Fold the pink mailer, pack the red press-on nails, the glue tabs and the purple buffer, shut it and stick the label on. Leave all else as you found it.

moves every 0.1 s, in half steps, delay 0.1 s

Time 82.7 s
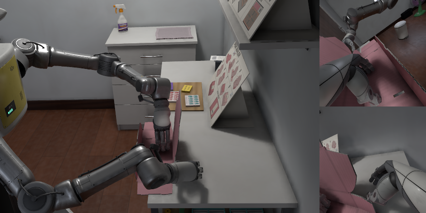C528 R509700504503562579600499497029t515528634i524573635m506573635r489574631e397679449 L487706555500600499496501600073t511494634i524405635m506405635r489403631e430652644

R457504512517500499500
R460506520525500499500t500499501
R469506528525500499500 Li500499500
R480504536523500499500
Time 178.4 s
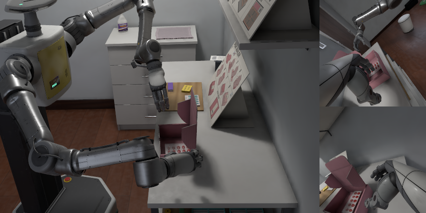C528 R506679497499547588600500501064t512511634i525591635m506591635r489591632e399665482 L489675586517599500488502599069t512492634i525407635m507406636r489407632e472580684

L532500610497462506500t500498500i500502500m500501500
L540504610499462507500t499503500i500499500
L544502606499464504500
L547502606499462504500e465508574
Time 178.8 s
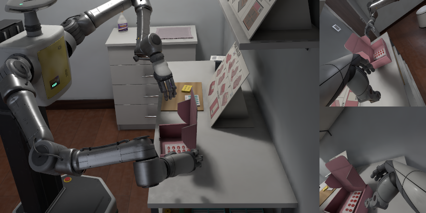C528 R506679497499547588600500501064t512511634i525591635m506591635r489591632e399665482 L496675609512599502462503592064t512488634i525409635m507408635r489407631e467584707

L546502607499462504500e463504567
L544502606499464504500e462506563
L544502606499464504500e462510560
L544502606497462506500e463508550
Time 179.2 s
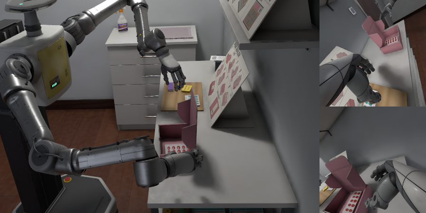C528 R506679497499547588600500501064t512511634i525591635m506591635r489591632e399665482 L506676634508600503436503577066t512490634i525408635m507408635r489407631e455587726

L547502606496462504500e462504547
L546500604497462503500e464514545
L544502606499464504500e466520543
L544500606499464504500
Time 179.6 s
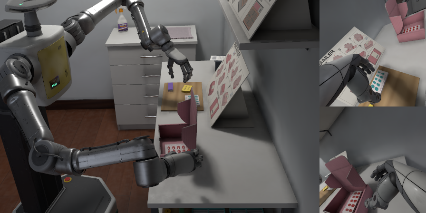C528 R506679497499547588600500501064t512511634i525591635m506591635r489591632e399665482 L514677653504600501420503560066t512490634i525408635m507408635r489407631e449588734

L544500600499464504500
L539500593497466503500
L532500575499472501500
L524500557500480500500
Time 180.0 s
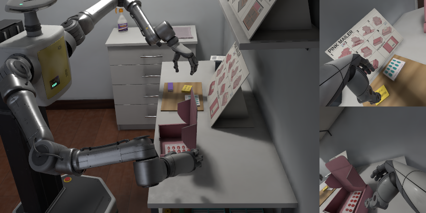C528 R507679497499547588600500501064t512511634i525591635m506591635r489591632e399665482 L523677673501600500408501538066t512490634i525408635m507408635r489407631e442591741

L513498531501490501500
L503498511
hold
hold
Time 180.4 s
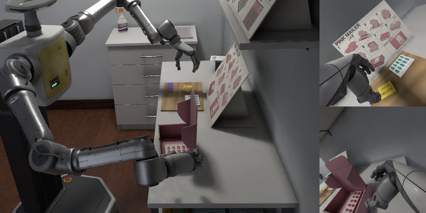C528 R507679497499547588600500501064t512511634i525591635m506591635r489591632e399665482 L525677679500600500405500532066t512490634i525408635m507408635r489407631e440591742

hold
hold
L498496496
hold
hold
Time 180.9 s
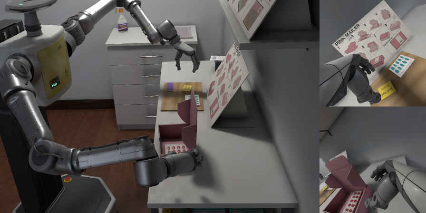C528 R507679497499547588600500501064t512511634i525591635m506591635r489591632e399665482 L525677678500600500405500532066t512490634i525408635m507408635r489407631e440591742

hold
L497524500
L499552501e524518489
L499572501e529532489
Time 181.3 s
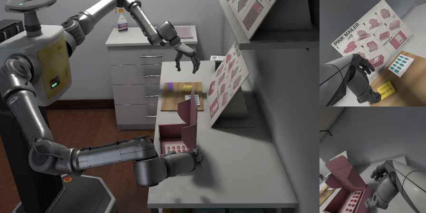C528 R506679497499547588600500501064t512511634i525591635m506591635r489591632e399665482 L525682678500600500405500532066t512490634i525408635m507408635r489407631e442593741

L499578501e529538489
L497580503e528544490
L499572501e527548492
L497558500e522538491
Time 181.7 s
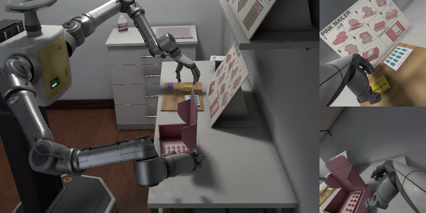C528 R507679497499547588600500501064t512511634i525591635m506591635r489591632e399665482 L525698678499600500405499532066t512490634i525408635m507408635r489407631e447601740

L497546500
L497524500
hold
hold
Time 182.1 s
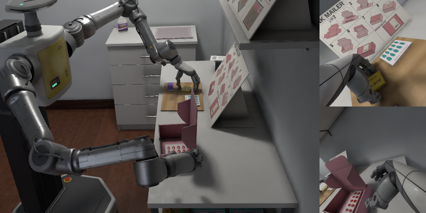C528 R507679497499547588600500501064t512511634i525591635m506591635r489591632e399665482 L525705678500600500405500532066t512490634i525408635m507408635r489407631e449605739

L497498500
hold
Lt501496500i500504500m500504500r500504500
Lt501495500i500505500m500505500r500505500
Lt501495500i500505500m500505500r500505500
